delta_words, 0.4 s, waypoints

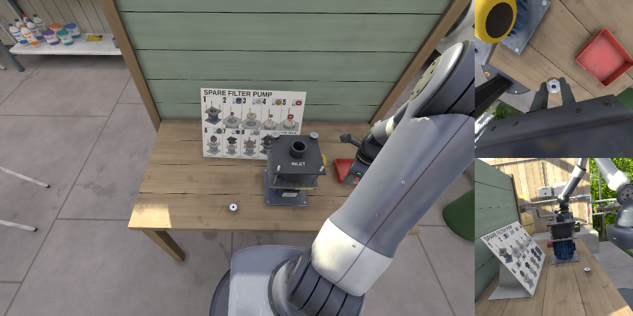R 391 651 384, -1 100 0, 58 1 82, 25. Base. Camera 799, 0 81 59, 100 0 0

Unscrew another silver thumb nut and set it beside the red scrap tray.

R right 10 down 98 away 3 cw 34 close 25 B500500500
